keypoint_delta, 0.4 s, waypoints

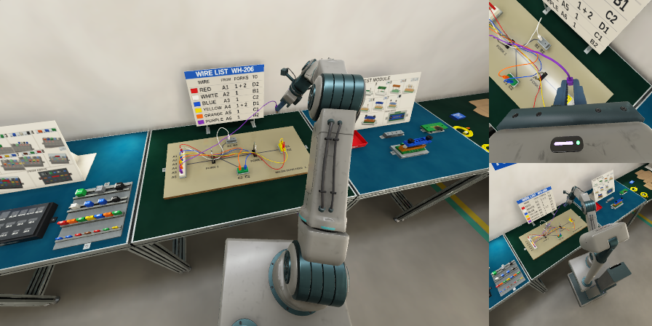R 167 499 743, -41 87 27, 49 -4 87, 11. Base. Camera 1605, 0 78 62, 100 0 0

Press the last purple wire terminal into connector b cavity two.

R493553556465471523461473512 B500500500
